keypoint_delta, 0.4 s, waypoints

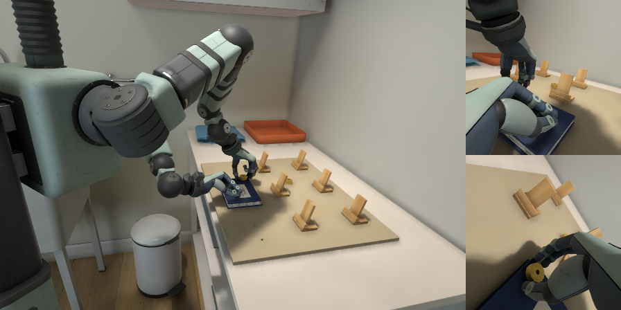R 53 425 852, 0 100 0, 91 0 40, 32, tips 13 17 104, 19 62 106, 5 62 105, -8 34 55. L 33 415 723, 87 46 -15, -28 23 -93, 0, tips 12 -33 104, 18 -40 105, 3 -41 105, -10 -41 101. Base. Camera 472, 2 38 92, 100 -4 0

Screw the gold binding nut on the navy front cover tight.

R501500499531500478472501524t500500500i500501499m500500500r500500499 L501505500498502499498502499t501496499i500500500m500501500r499499501 B500500500
